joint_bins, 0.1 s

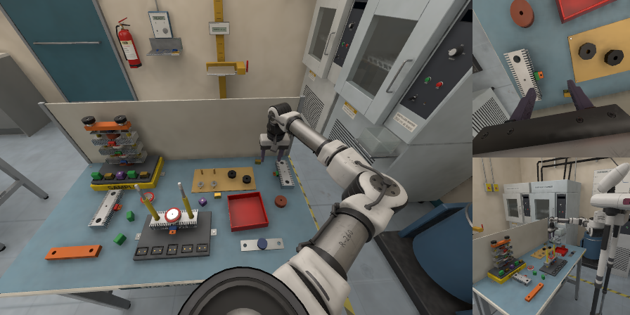R joints 52 89 -88 86 -91 91 -153, 813 -92 116, 2 0 -100, -11 99 0, 62. Torso joints 669. Base. Camera 253 8 645, 72 7 -69, 9 -100 0

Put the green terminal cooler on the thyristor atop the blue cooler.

129 128 128 129 128 128 128 144 128 130 117 128
